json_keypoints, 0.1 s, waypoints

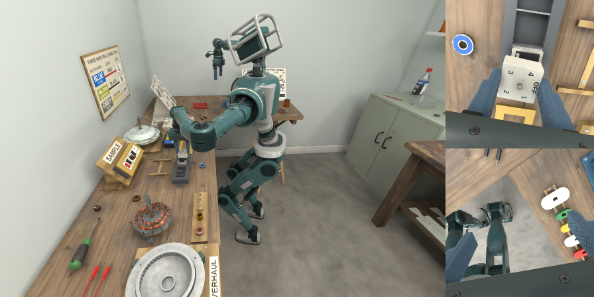R 339 -340 320, 0 0 -100, 0 -100 0, 110. L 331 312 99, 0 0 -100, 97 25 0, 44. Base. Camera -108 1091 675, 23 -81 -54, -96 -28 0
{"right": {"points": [339.1, -340.5, 440.3, 339.2, -275.4, 320.4, 339.2, -405.4, 320.2]}, "left": {"points": [330.8, 311.7, 218.7, 362.0, 320.4, 98.8, 300.2, 304.2, 98.6]}, "base": [0.0, 0.0, 0.000]}

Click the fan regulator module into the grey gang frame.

{"right": {"points": [339.4, -340.5, 440.2, 339.4, -275.5, 320.2, 339.4, -405.5, 320.2]}, "left": {"points": [320.8, 350.3, 213.7, 345.6, 359.0, 93.6, 295.0, 343.7, 93.7]}, "base": [-0.5, -0.4, 0.001]}
